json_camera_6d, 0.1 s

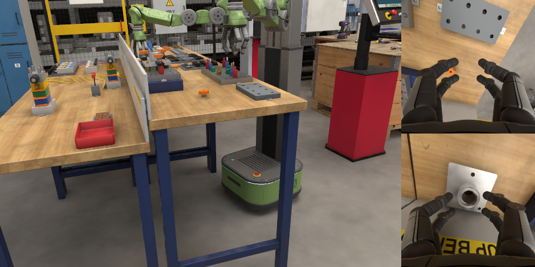R -369 -483 1943, 4 93 37, 51 30 -81, 55, tips 18 -36 146, 18 36 147, -18 36 147, -18 -36 147. L 135 -330 1246, 3 93 37, 52 30 -80, 36, tips 19 26 147, 18 -26 147, -18 -26 147, -18 26 147. Base. Camera 1225, -4 -93 -37
{"right": {"position": [-0.369, -0.483, 1.943], "rotation": [0.861, -0.215, 0.462, 0.508, 0.301, -0.807], "gripper": 0.055, "thumb": [0.018, -0.036, 0.146], "index": [0.018, 0.036, 0.147], "middle": [-0.018, 0.036, 0.147], "ring": [-0.018, -0.036, 0.147]}, "left": {"position": [0.135, -0.330, 1.246], "rotation": [0.856, -0.218, 0.469, 0.515, 0.299, -0.803], "gripper": 0.036, "thumb": [0.019, 0.026, 0.147], "index": [0.018, -0.026, 0.147], "middle": [-0.018, -0.026, 0.147], "ring": [-0.018, 0.026, 0.147]}, "base": [0.000, 0.000, 0.000]}

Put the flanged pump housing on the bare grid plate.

{"right": {"position": [-0.369, -0.462, 1.949], "rotation": [0.861, -0.216, 0.461, 0.508, 0.300, -0.807], "gripper": 0.055, "thumb": [0.018, -0.036, 0.146], "index": [0.018, 0.036, 0.147], "middle": [-0.018, 0.036, 0.147], "ring": [-0.018, -0.036, 0.147]}, "left": {"position": [0.135, -0.330, 1.246], "rotation": [0.856, -0.218, 0.468, 0.515, 0.299, -0.803], "gripper": 0.036, "thumb": [0.019, 0.026, 0.147], "index": [0.018, -0.026, 0.147], "middle": [-0.018, -0.026, 0.147], "ring": [-0.018, 0.026, 0.147]}, "base": [0.000, 0.000, 0.000]}
